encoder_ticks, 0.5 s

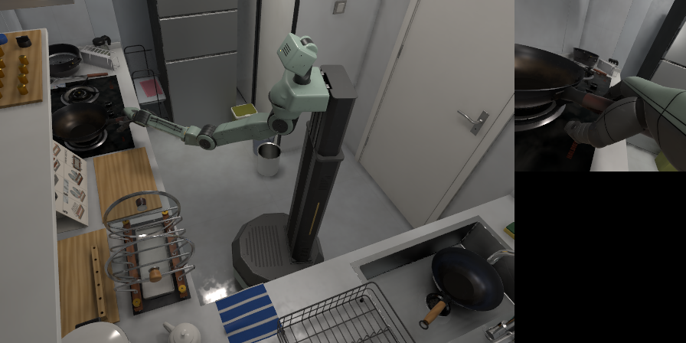R joints 23 52 47 -36 -52 66, 850 -421 892, 40 -19 -90, 24 -92 30, 62, tips 65 23 143, 28 104 150, 5 103 150, -16 104 146. Torso joints 544. Base. Camera 361 1169 2198, -11 -68 -73, -99 10 6
2312,2639,2584,1638,1455,2798,62,65,23,143,28,104,150,5,103,150,-16,104,146,544,0,0,2048

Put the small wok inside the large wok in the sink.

2312,2639,2584,1638,1456,2799,9,57,64,135,28,85,150,4,87,151,-18,84,146,544,0,0,2048
